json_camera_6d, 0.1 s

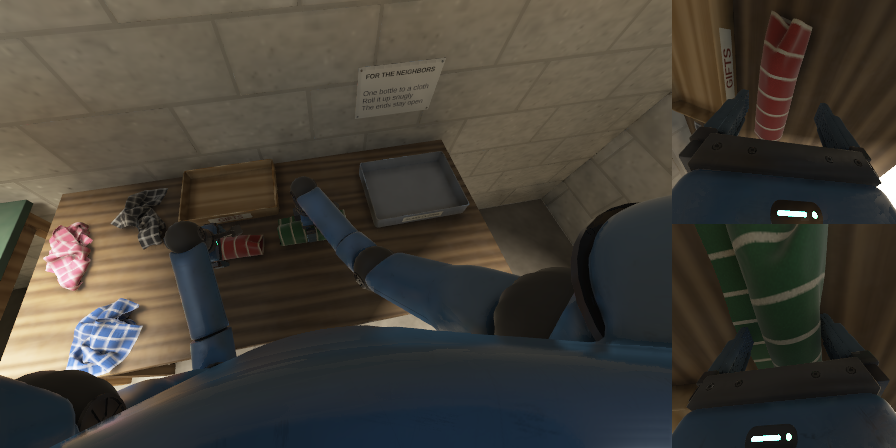R -92 9 947, 0 48 88, 19 86 -47, 93. L -348 73 804, -6 19 98, 18 97 -18, 93. Base. Camera 865, 0 -48 -88
{"right": {"position": [-0.092, 0.009, 0.947], "rotation": [0.982, -0.165, 0.090, 0.187, 0.862, -0.470], "gripper": 0.093}, "left": {"position": [-0.348, 0.073, 0.804], "rotation": [0.982, -0.167, 0.091, 0.181, 0.967, -0.178], "gripper": 0.093}, "base": [0.000, 0.000, 0.000]}

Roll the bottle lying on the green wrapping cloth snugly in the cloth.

{"right": {"position": [-0.093, -0.002, 0.945], "rotation": [0.982, -0.165, 0.090, 0.188, 0.863, -0.470], "gripper": 0.093}, "left": {"position": [-0.348, 0.073, 0.804], "rotation": [0.982, -0.167, 0.091, 0.181, 0.967, -0.178], "gripper": 0.093}, "base": [0.000, 0.000, 0.000]}
